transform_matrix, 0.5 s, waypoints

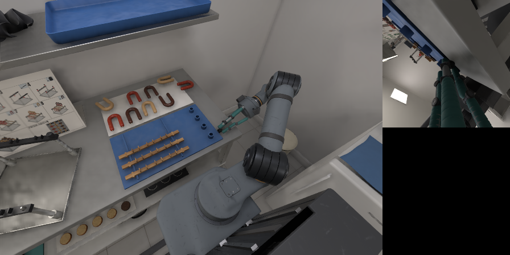R 331 -238 28, 0 92 -40, 0 -40 -92, 26. Base. Camera 4 132 667, 51 -30 -81, -50 -87 0
matrix: 1.000 0.005 -0.002 0.331 0.003 -0.403 0.915 -0.238 0.004 -0.915 -0.403 0.028; gripper: 0.026
base: 0.000 0.000 0.000

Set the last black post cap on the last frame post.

matrix: 1.000 0.008 -0.010 0.331 0.012 -0.404 0.915 -0.237 0.004 -0.915 -0.404 0.040; gripper: 0.015
